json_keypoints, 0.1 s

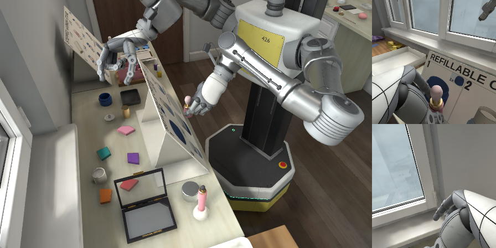R 739 -32 1125, 56 39 -73, 57 -82 0, 35, tips 13 15 134, 16 87 135, 7 47 80, -11 43 71. L 549 65 966, 28 -48 -83, -82 -57 6, 11, tips 15 -31 133, 17 -69 135, 7 -48 68, -11 -47 60. Base. Camera 1007 582 1558, -47 -55 -69, -76 66 0
{"right": {"points": [672.3, -79.1, 1212.3, 723.5, -9.0, 1124.9, 755.2, -54.4, 1124.6], "thumb": [12.8, 15.1, 133.6], "index": [16.3, 86.6, 135.0], "middle": [7.1, 46.6, 80.3], "ring": [-10.7, 43.3, 71.3]}, "left": {"points": [514.9, 123.1, 1065.6, 535.9, 56.3, 966.9, 561.4, 74.2, 965.1], "thumb": [15.5, -31.5, 133.4], "index": [16.7, -69.5, 135.0], "middle": [7.1, -48.3, 67.7], "ring": [-10.8, -47.0, 60.3]}, "base": [0.0, 0.0, 0.000]}

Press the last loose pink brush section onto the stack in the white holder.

{"right": {"points": [672.4, -79.0, 1212.4, 723.6, -9.0, 1124.9, 755.3, -54.5, 1124.6], "thumb": [13.1, 15.1, 133.6], "index": [16.3, 86.7, 135.0], "middle": [7.2, 46.6, 80.4]}, "left": {"points": [536.4, 165.7, 1068.1, 568.3, 105.5, 968.8, 583.5, 118.5, 967.8], "thumb": [20.4, -71.1, 115.1], "index": [23.8, -30.8, 115.5], "middle": [7.1, -48.1, 67.9], "ring": [-10.8, -46.3, 60.6]}, "base": [-0.1, -0.2, 0.001]}
